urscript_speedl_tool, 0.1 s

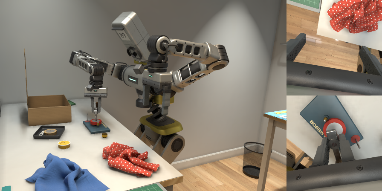R -227 378 1239, 0 100 0, -100 0 -5, 21. L 51 229 823, 0 100 0, -50 0 87, 110. Base. Camera 477, 1 23 97, 100 -5 0

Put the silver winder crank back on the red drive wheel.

speedl(in_tool([-0.005, 0.000, 0.028, 0.00, 0.00, 0.00]), a=5) # right
rq_move(253) # right
speedl(in_tool([0.000, 0.000, 0.000, 0.00, 0.00, 0.00]), a=5) # left
rq_move(0) # left
set_base([0.000, 0.000, 0.00])
